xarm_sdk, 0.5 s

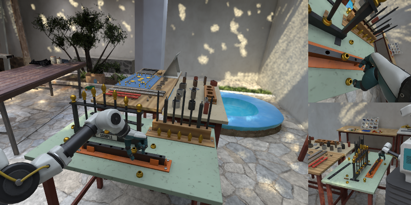R 505 -503 85, -7 -25 -97, 96 -28 0, 28, tips 15 17 124, 15 76 125, 6 44 74, -10 40 64, -22 39 59. Base. Camera -29 -842 585, 83 42 -38, 46 -88 4
arm.set_servo_cartesian([504.6, -503.5, 84.8, 179.9, 15.2, 73.7])
arm.set_gripper_position(246)
arm.move_thumb(14.9, 17.1, 124.2)
arm.move_index(15.2, 76.3, 125.4)
arm.move_middle(6.4, 43.6, 73.9)
arm.move_ring(-9.9, 40.1, 63.9)
arm.move_little(-21.7, 39.4, 58.5)
base.move(0.0, 0.0, 0.0)

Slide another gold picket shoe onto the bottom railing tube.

arm.set_servo_cartesian([478.5, -528.6, 52.4, 180.0, 15.1, 73.3])
arm.set_gripper_position(250)
arm.move_thumb(14.9, 17.2, 124.3)
arm.move_index(15.1, 76.4, 125.3)
arm.move_middle(6.4, 43.8, 73.4)
arm.move_ring(-9.9, 40.1, 65.9)
arm.move_little(-21.4, 39.4, 58.5)
base.move(-0.1, 0.0, 0.0)
